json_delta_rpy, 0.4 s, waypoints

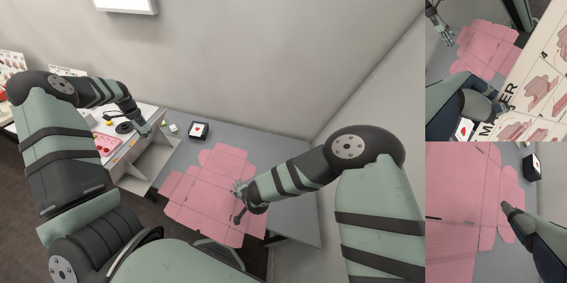R 369 -27 915, 4 -34 -94, 70 68 -22, 25, tips 46 87 63, 22 120 81, 4 129 86, -15 122 82. L 428 516 1049, 7 36 -93, 16 92 37, 0, tips 14 -30 104, 18 -41 105, 6 -39 105, -11 -38 102. Base. Head 22 50. Camera 126 32 1560, 59 24 -77, 37 -93 0

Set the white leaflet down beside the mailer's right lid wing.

{"right": {"position": {"x": 0.2, "y": 0.3, "z": -0.1}, "grip": 0.32, "thumb": {"thumb_x": 0.8, "thumb_y": 0.0, "thumb_z": 0.4}, "index": {"index_x": 0.7, "index_y": 0.1, "index_z": -0.2}, "middle": {"middle_x": 0.0, "middle_y": 0.4, "middle_z": -0.7}, "ring": {"ring_x": 0.0, "ring_y": 1.2, "ring_z": -1.0}}, "left": {"position": {"x": 0.4, "y": -4.8, "z": 37.4}, "thumb": {"thumb_x": 2.3, "thumb_y": -25.5, "thumb_z": -12.3}, "index": {"index_x": -3.4, "index_y": 18.2, "index_z": -9.4}, "middle": {"middle_x": -1.9, "middle_y": 7.4, "middle_z": -4.5}, "ring": {"ring_x": 0.1, "ring_y": 0.4, "ring_z": -0.2}}}
